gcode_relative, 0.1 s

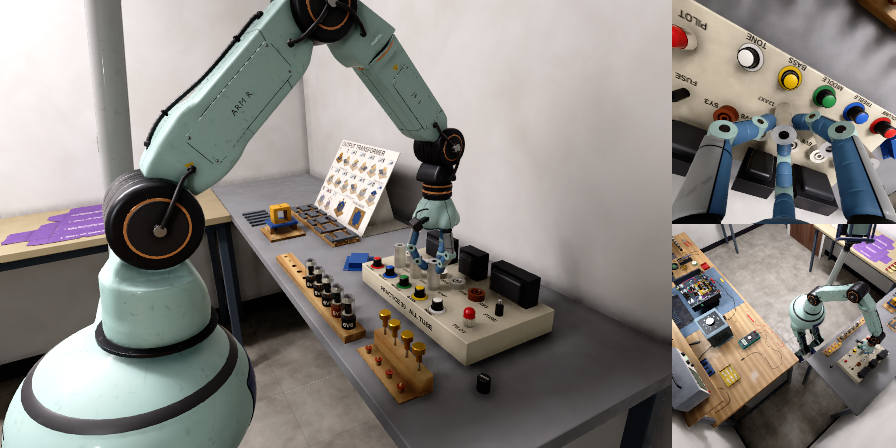R 496 48 113, -2 -2 -100, 5 100 -2, 21, tips 0 -19 146, 16 10 145, -16 9 146. Base. Camera -5 -586 493, 38 86 -33, 91 -42 -5

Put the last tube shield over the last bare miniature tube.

G91 G1 X0.0 Y0.0 Z-4.2 A0.0 B0.0 C0.0 S22.1
M100 (thumb) 0.0 0.2 -1.0
M100 (middle) 0.1 -0.1 -1.1
